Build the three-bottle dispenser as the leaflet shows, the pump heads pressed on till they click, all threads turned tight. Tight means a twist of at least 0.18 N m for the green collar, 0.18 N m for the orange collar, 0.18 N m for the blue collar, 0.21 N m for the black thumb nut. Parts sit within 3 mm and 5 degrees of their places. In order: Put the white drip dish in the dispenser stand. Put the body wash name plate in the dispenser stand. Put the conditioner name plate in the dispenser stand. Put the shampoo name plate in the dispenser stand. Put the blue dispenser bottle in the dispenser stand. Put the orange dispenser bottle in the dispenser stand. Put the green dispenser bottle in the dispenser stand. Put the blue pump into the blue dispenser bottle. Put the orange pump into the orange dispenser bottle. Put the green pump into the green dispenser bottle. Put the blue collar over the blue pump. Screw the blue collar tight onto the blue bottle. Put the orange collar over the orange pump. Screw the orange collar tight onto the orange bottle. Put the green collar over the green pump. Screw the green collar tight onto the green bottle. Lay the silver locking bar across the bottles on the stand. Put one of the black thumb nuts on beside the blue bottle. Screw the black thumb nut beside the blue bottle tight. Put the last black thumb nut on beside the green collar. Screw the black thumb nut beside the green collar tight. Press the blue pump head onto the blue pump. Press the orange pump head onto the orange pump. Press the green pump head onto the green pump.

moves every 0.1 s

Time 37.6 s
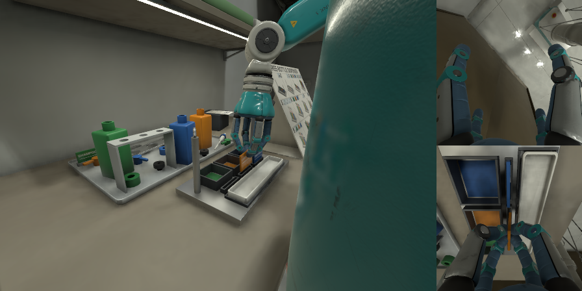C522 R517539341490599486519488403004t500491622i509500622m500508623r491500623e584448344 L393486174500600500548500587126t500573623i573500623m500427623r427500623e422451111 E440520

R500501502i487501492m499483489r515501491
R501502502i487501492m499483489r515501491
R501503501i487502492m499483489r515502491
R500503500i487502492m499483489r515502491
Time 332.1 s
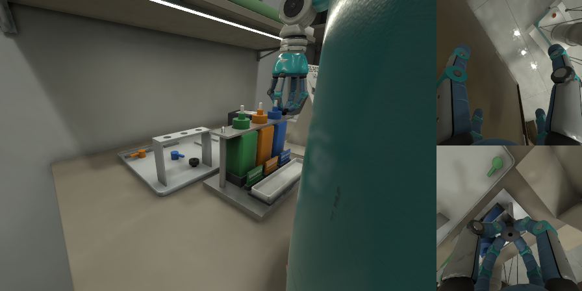C522 R543519370498600499567501426021t500484622i518500623m500519623r483500622e592432326 L392486174500600500549500587126t500573623i573500623m500427623r427500623e422452111 E440520

R499498500500531500500t500510495i482500491m501483491r516500492
R499498500500512500500m501482491
Rm501482491
Rt500511495i480500490m501480490r518500491
R500497499t500509495i484500492m501484492r514500492
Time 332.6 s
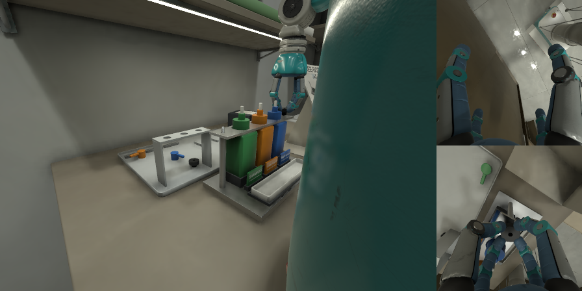C522 R543519370498600499552500415021t500484622i518500623m500519623r483500623e592431326 L392486174500600500549500587126t500573623i573500623m500427623r427500623e422452111 E440520

R500494499500499501500t500503499i494500498m500494498r505500498
R500492499500497501500t500499500i501500500m500501500r499500500
R500490499500494500500t500498500i502500500m500502500r498500500
R500490499501488500500t500497500i503500500m500503500r496500500
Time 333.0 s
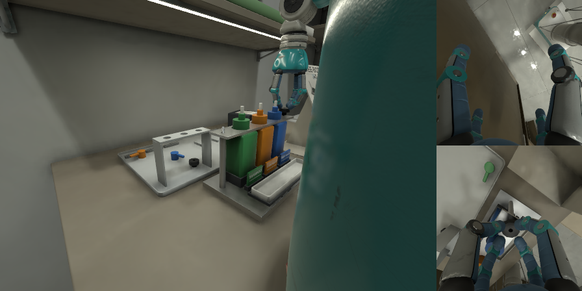C522 R543516370498600499558501418024t500483622i519500623m500520623r482500623e592431325 L392486174500600500549500587126t500573623i573500623m500427623r427500623e422452111 E440520

R498490497501472500500t500496500i504500500m500503500r495500500
R497488496500456500500t500496500
R499490496500448500500t500497501
R500496498501447500500t500497501m500501500r498500501
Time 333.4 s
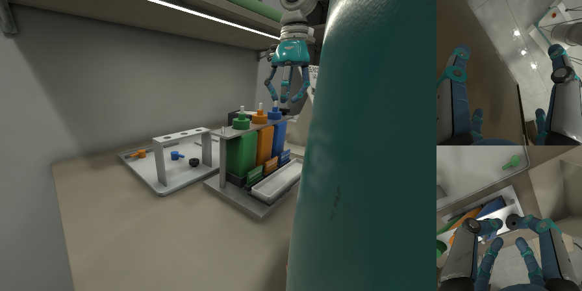C522 R542512368497600499595502470031t500478623i523500623m500522623r478500623e595433324 L392486174500600500549500587126t500573623i573500623m500427623r427500623e422452111 E440520

R501500499501446500500
R501500500501446500500t500499500e507510502
R501499500501447500500
R501499499501447500500
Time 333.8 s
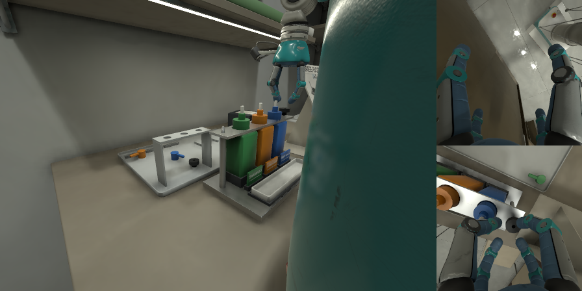C522 R542513368498600499588503548033t500477623i523500623m500523623r477500624e597436325 L392486174500600500549500587126t500573623i573500623m500427623r427500623e422452111 E440520

R502499499501447500500
R501499500501446500500
R501499500501446500500
R501500500501446500500
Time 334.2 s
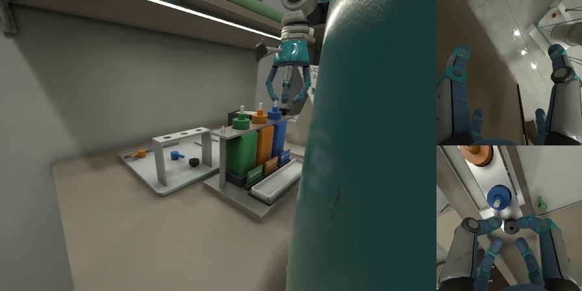C522 R542513368498600499526502596033t500477623i523500623m500523623r477500624e599438325 L392486174500600500549500587126t500573623i573500623m500427623r427500623e422452111 E440520

R503503502501446500500e504509503
R504507503501447500500
R503512503501447500500
R502514502501451500500
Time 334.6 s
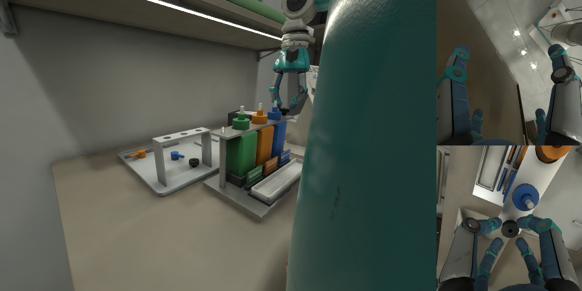C522 R543517369498600499450500587033t500477623i523500623m500523623r477500624e600442327 L392486174500600500549500587126t500573623i573500623m500427623r427500623e422452111 E440520

R501509501501469500500
R500503500500488500500
hold
hold
